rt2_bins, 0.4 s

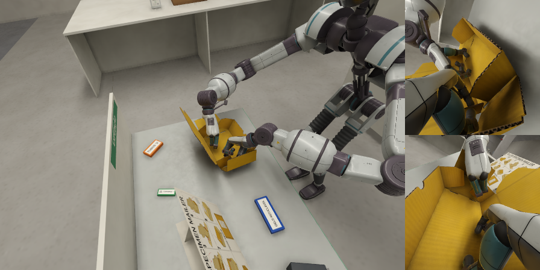R 783 -61 2, 1 1 -100, 31 95 1, 36, tips 27 17 133, 24 93 135, 8 55 93. L 787 118 48, 63 20 -75, -19 98 9, 0, tips 23 -44 133, 28 -66 135, 9 -56 79. Base. Camera 1061 719 904, -19 -68 -71, -94 34 -8

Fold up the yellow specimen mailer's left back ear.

0 126 128 160 128 128 128 159 128 127 129 128 128 130 128 128 128 126 128 116 128 123 128 255 128 128 128 128 128 128 128 128 128 128 128 128
